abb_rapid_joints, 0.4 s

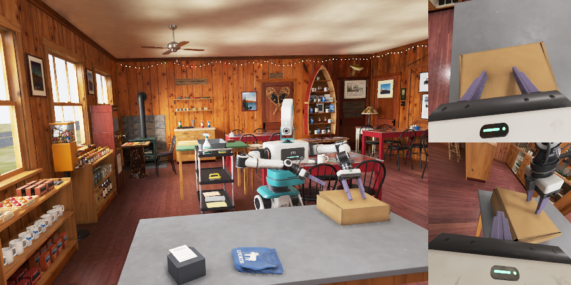R joints 95 50 -99 125 -131 28 33, 495 5 142, 52 73 -46, 85 -48 20, 0. L joints 103 9 -105 56 -95 60 42, 725 53 115, 56 -9 -82, -16 -99 0, 75. Torso joints 252. Base. Camera 1983 -1166 672, -95 28 -13, 29 96 -4
T_ROB_R: MoveAbsJ [94.7,49.7,-98.8,124.8,-130.6,28.5,32.8], vmax, fine, tool0;
T_ROB_R: g_MoveTo 0.0;
T_ROB_L: MoveAbsJ [102.6,9.2,-104.9,55.5,-94.7,59.5,41.9], vmax, fine, tool0;
T_ROB_L: g_MoveTo 75.0;
Set_torso [252.2];
Set_base [0.0,0.0,0.0];

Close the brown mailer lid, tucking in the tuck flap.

T_ROB_R: MoveAbsJ [94.7,49.7,-98.9,124.7,-130.5,28.4,32.8], vmax, fine, tool0;
T_ROB_L: MoveAbsJ [101.6,9.2,-105.4,55.7,-95.3,58.7,42.3], vmax, fine, tool0;
Set_base [-0.1,0.0,0.0];
